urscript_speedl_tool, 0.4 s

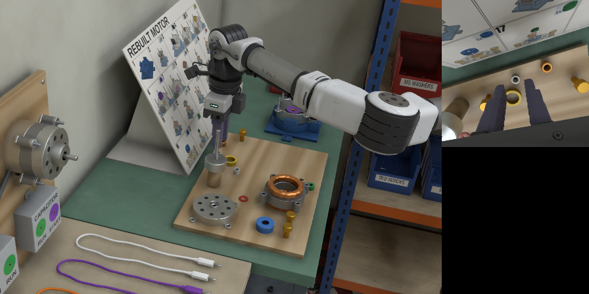R 52 677 1132, 0 100 0, 35 0 94, 25. Camera 737, 4 53 85, 100 -8 0

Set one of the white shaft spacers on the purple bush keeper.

speedl(in_tool([0.001, -0.001, 0.018, 0.00, 0.00, 0.02]), a=5)
rq_move(197)
